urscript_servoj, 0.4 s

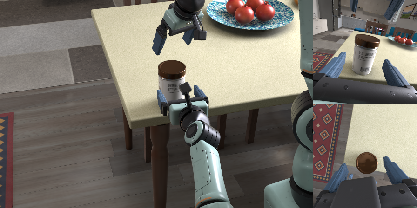R joints 26 -11 -34 109 -17 34 17, 111 -611 954, 14 -40 -91, -94 -34 0, 94. L joints -23 117 79 75 20 -16 42, 115 -532 839, -5 -99 -10, -100 5 0, 94. Torso joints 263. Camera 421 394 1497, -21 -79 -58, -97 26 0
servoj([0.4513, -0.1911, -0.5983, 1.9055, -0.3043, 0.5915, 0.2899]) # right
rq_move(0) # right
servoj([-0.4068, 2.0378, 1.3841, 1.3139, 0.3448, -0.2711, 0.7402]) # left
rq_move(0) # left
set_torso([0.263])

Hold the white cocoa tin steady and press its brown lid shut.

servoj([0.4523, -0.2052, -0.5887, 1.8866, -0.3118, 0.6250, 0.2923]) # right
servoj([-0.3699, 2.0104, 1.3439, 1.3804, 0.2786, -0.2923, 0.8353]) # left
set_torso([0.264])
